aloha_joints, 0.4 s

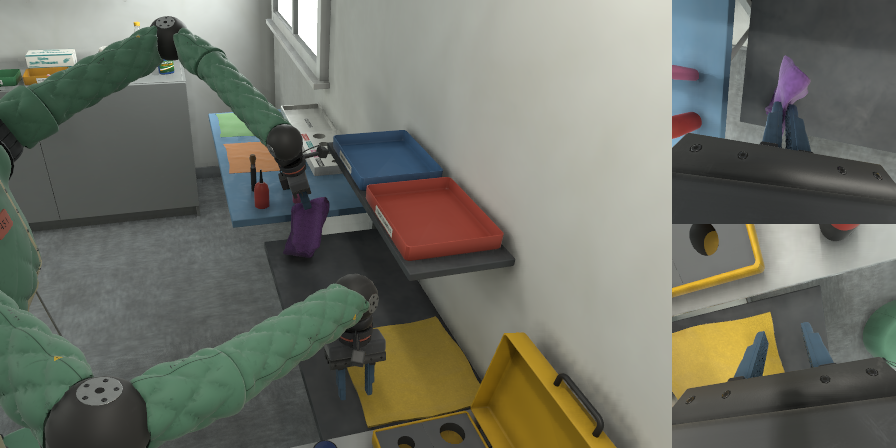R joints 94 57 -105 96 82 -85 -50, 814 -444 895, 0 -20 -98, -100 0 0, 44. L joints 113 31 -118 102 85 -72 66, 840 112 1007, 30 15 -94, -4 -98 -17, 6. Torso joints 640. Base. Camera 542 -1168 1767, 24 81 -53, 96 -27 4
[1.972, 0.541, -2.064, 1.781, 1.492, -1.256, 1.153, 0.06, 1.646, 0.994, -1.826, 1.673, 1.428, -1.492, -0.870, 0.40, 0.640, 0.000, 0.000, 0.000]

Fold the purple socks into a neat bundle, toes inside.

[2.025, 0.572, -2.081, 1.815, 1.465, -1.278, 1.184, 0.05, 1.644, 0.993, -1.826, 1.670, 1.428, -1.490, -0.872, 0.40, 0.640, 0.000, 0.000, 0.000]
